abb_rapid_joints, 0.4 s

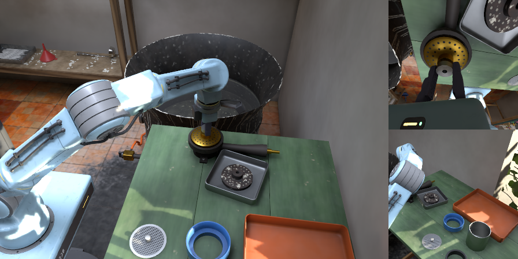R joints 1 45 56 82 -63 87 -170, 557 278 98, 0 -1 -100, 37 -93 1, 29. Torso joints 476. Camera 613 -446 759, -10 73 -67, 99 13 0
MoveAbsJ [1.4,45.4,55.5,81.6,-63.5,86.8,-170.1], vmax, fine, tool0;
g_MoveTo 29.1;
Set_torso [476.0];

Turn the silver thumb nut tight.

MoveAbsJ [0.8,44.7,54.2,81.9,-62.0,86.0,-161.2], vmax, fine, tool0;
g_MoveTo 0.3;
